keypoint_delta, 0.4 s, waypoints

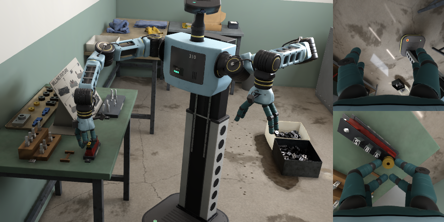R -303 795 1365, -1 100 0, 59 1 -81, 25, tips 18 -21 130, 19 20 130, -19 9 127, -19 -9 127. L 344 549 1148, 0 100 0, -76 0 64, 112, tips 19 66 131, 19 -66 131, -19 -66 131, -19 66 131. Base. Camera 867, 2 41 91, 100 -5 0

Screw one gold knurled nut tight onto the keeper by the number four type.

R503500496488500496509500503t501500501i500501500m500511503r500489503 L499500499501501501501501501 B500500500
